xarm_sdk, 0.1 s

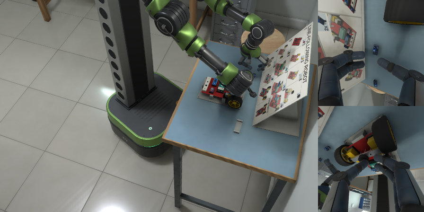R 590 7 882, -40 19 -89, -11 -98 -16, 12, tips 0 -15 146, 12 14 147, -12 15 146. L 584 187 851, 32 14 -94, -86 -37 -35, 24, tips 0 21 130, 12 -20 131, -12 -20 131. Base. Camera 1084 -880 2059, -45 40 -80, 71 70 -5
right.set_servo_cartesian([590.5, 7.1, 882.0, -169.6, 24.5, -1.8])
right.set_gripper_position(81)
right.move_thumb(0.0, -14.6, 145.9)
right.move_index(11.5, 14.4, 146.8)
right.move_middle(-11.5, 14.6, 146.4)
left.set_servo_cartesian([583.7, 187.0, 850.9, -159.8, 0.2, -66.6])
left.set_gripper_position(160)
left.move_thumb(0.0, 21.2, 129.8)
left.move_index(11.5, -19.6, 130.6)
left.move_middle(-11.5, -19.8, 131.0)
base.move(0.0, 0.0, 0.0)

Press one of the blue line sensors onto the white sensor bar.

right.set_servo_cartesian([588.9, 6.7, 877.0, -170.1, 24.4, -2.1])
right.set_gripper_position(94)
right.move_thumb(0.0, -16.2, 146.5)
right.move_index(11.5, 14.3, 146.8)
right.move_middle(-11.5, 14.2, 145.8)
left.set_servo_cartesian([583.8, 186.1, 847.9, -163.1, 0.4, -66.6])
left.set_gripper_position(164)
left.move_thumb(0.0, 21.5, 129.9)
left.move_index(11.5, -19.7, 130.5)
left.move_middle(-11.5, -19.0, 130.9)
base.move(-0.2, 0.1, 0.0)
